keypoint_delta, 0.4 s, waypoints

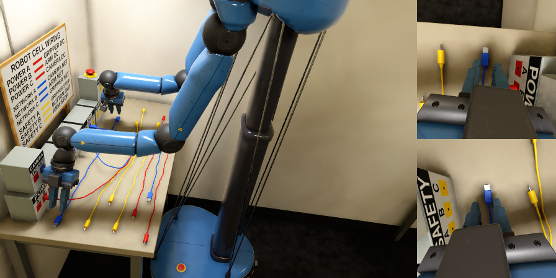R -324 821 1283, 1 92 40, 100 -1 -1, 24. L -367 827 690, -7 91 -40, -99 0 16, 24. Base. Camera 1711, 9 58 81, 99 -15 0

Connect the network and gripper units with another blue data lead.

R499555513508499504507499498 L492549491512500494513500505 B500500500
